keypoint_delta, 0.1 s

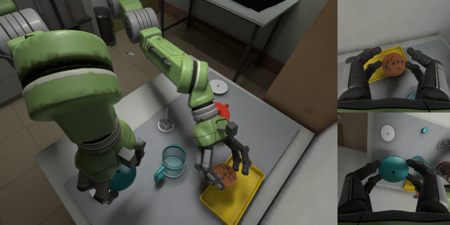R -87 386 131, 0 100 0, 49 0 87, 55, tips 19 -35 146, 18 35 147, -18 35 146, -18 -36 147. L 161 467 154, 38 59 -71, -88 0 -48, 56, tips 18 36 147, 18 -35 146, -18 -36 147, -18 36 147. Base. Camera 600, 3 81 59, 100 -4 0

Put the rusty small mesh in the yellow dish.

R500500500507500513492500487t500507499i498488498m498488498r498513498 L511535481504500501496500497t500500500i500500500m500502500r500498500 B500500500
